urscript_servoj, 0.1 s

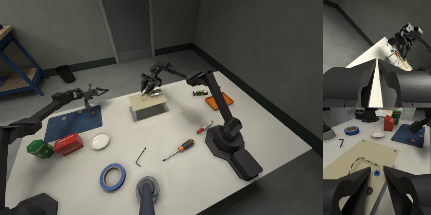R joints 19 48 53 55 94 74, 500 -141 121, -42 72 -55, 86 52 2, 23. L joints 20 53 55 85 60 118, 609 79 112, 11 -96 -24, -72 -25 65, 3. Camera -88 -29 664, 60 -24 -77, -37 -93 0
servoj([0.3340, 0.8292, 0.9210, 0.9601, 1.6327, 1.2863]) # right
rq_move(167) # right
servoj([0.3540, 0.9337, 0.9683, 1.4752, 1.0533, 2.0561]) # left
rq_move(242) # left

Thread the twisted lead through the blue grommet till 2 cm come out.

servoj([0.3028, 0.7567, 0.9746, 0.9261, 1.6074, 1.3347]) # right
rq_move(94) # right
